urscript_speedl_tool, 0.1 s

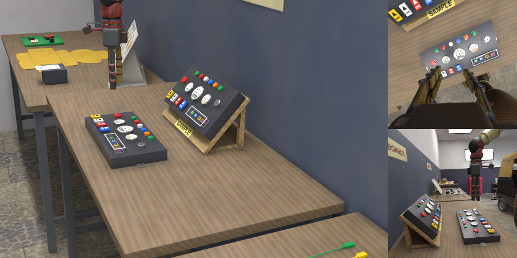R -253 477 1574, 0 100 1, 4 1 -100, 62. Camera 1545, 1 38 93, 100 -2 0

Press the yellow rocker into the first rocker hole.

speedl(in_tool([0.052, 0.073, -0.022, 0.00, 0.07, -0.83]), a=5)
rq_move(59)
